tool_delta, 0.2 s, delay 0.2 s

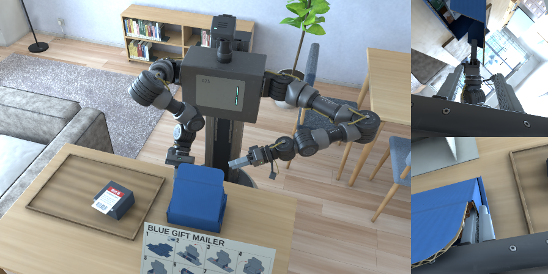R -103 1100 882, -15 71 -69, -97 2 23, 2. L 121 997 895, -93 35 -9, -25 -81 -52, 51. Base. Camera 1227, 1 69 73, 100 -1 0

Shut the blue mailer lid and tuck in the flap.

R500500501500500500498 L495508560493499478500 B500500500
